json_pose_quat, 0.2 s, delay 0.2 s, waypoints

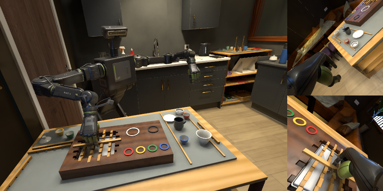R 438 -451 73, -5 5 -100, 76 -64 -7, 2, tips 16 33 125, 17 55 126, 7 45 64, -10 43 57, -22 41 52. L 517 341 179, 5 0 -100, -72 69 -3, 14, tips 15 -27 125, 16 -67 126, 6 -44 74, -10 -41 66, -22 -39 59. Base. Camera 1007 -655 536, -67 64 -39, 71 70 -7
{"right": {"position": [0.438, -0.451, 0.073], "rotation": [0.032, -0.907, -0.420, 0.015], "gripper": 0.002, "thumb": [0.016, 0.033, 0.125], "index": [0.017, 0.055, 0.126], "middle": [0.007, 0.045, 0.064], "ring": [-0.010, 0.043, 0.057], "little": [-0.022, 0.041, 0.052]}, "left": {"position": [0.517, 0.341, 0.179], "rotation": [0.023, -0.393, 0.919, -0.008], "gripper": 0.014, "thumb": [0.015, -0.027, 0.125], "index": [0.016, -0.067, 0.126], "middle": [0.006, -0.044, 0.074], "ring": [-0.010, -0.041, 0.066], "little": [-0.022, -0.039, 0.059]}, "base": [0.000, 0.000, 0.000]}

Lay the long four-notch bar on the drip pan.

{"right": {"position": [0.436, -0.448, 0.066], "rotation": [-0.008, -0.907, -0.421, -0.006], "gripper": 0.000, "thumb": [0.017, 0.043, 0.123], "index": [0.017, 0.048, 0.124], "middle": [0.006, 0.045, 0.065], "little": [-0.021, 0.041, 0.052]}, "left": {"rotation": [0.020, -0.394, 0.919, -0.005], "index": [0.015, -0.066, 0.126], "little": [-0.021, -0.038, 0.058]}}
